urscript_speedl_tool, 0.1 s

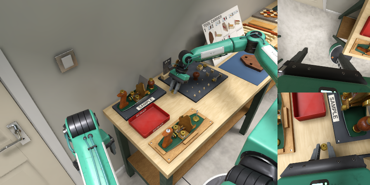R 133 836 883, -35 89 -30, -65 0 76, 24. L -189 634 337, 0 100 0, 72 0 70, 110. Base. Camera 894, -6 69 73, 100 9 0

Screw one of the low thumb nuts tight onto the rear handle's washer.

speedl(in_tool([-0.059, 0.017, -0.032, -0.03, -0.89, -0.01]), a=5) # right
rq_move(255) # right
speedl(in_tool([0.000, 0.000, 0.000, 0.00, 0.00, 0.00]), a=5) # left
rq_move(0) # left
set_base([0.000, 0.000, 0.00])
